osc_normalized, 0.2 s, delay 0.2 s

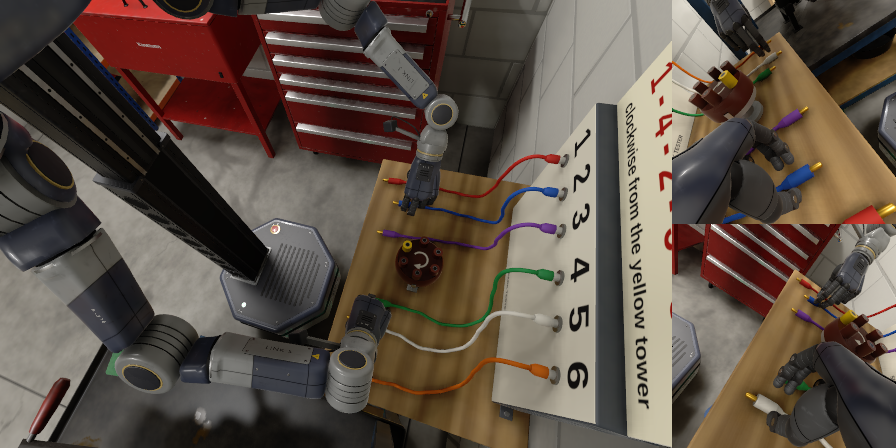R 474 -177 849, -9 0 -100, 5 100 0, 26, tips 15 26 125, 24 68 126, 6 68 125, -10 40 66, -21 39 60. L 513 150 830, -9 -1 -100, -5 100 0, 27, tips 15 -26 125, 23 -67 125, 6 -68 125, -10 -40 66, -21 -39 60. Base. Camera 546 -274 1586, -24 37 -90, 95 30 -13

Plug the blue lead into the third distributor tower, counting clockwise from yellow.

[0.000, 0.000, 0.000, 0.000, 0.000, 0.000, 0.45, 0.000, 0.000, 0.000, 0.000, 0.000, 0.000, 0.000, 0.000, 0.000, 0.000, 0.000, 0.000, 0.000, 0.000, 0.000, -0.001, -0.001, -0.016, 0.000, 0.000, 0.000, 0.43, 0.000, 0.000, 0.000, 0.000, 0.000, 0.000, 0.000, 0.000, 0.000, 0.000, 0.000, 0.000, 0.000, 0.000, 0.000, 0.000, 0.000, 0.000]
